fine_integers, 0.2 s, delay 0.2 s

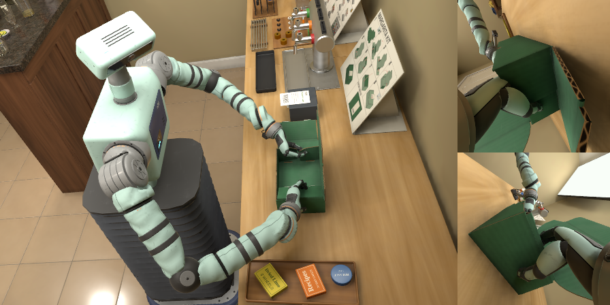R 508 -116 53, 44 42 -79, 4 87 49, 54, tips 12 8 105, 18 76 106, 3 74 105. L 527 89 46, 88 -7 -47, 7 100 0, 0, tips 12 -33 104, 18 -42 105, 3 -43 103. Base. Camera 490 -917 1116, -15 69 -71, 98 4 -18
50807,-11615,5348,2191,26129,6746,5418,1227,805,10453,1773,7595,10553,341,7372,10530,52714,8907,4575,731,20537,-476,0,1223,-3263,10412,1793,-4172,10538,292,-4259,10349,0,0,0

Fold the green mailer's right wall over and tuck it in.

50863,-11573,3941,1246,26974,2527,3994,1342,1607,10453,1764,6854,10536,340,6812,10482,52775,9112,3640,772,19858,-468,0,1691,-6392,8612,1481,-1895,9245,397,-3522,9877,4,-9,-1
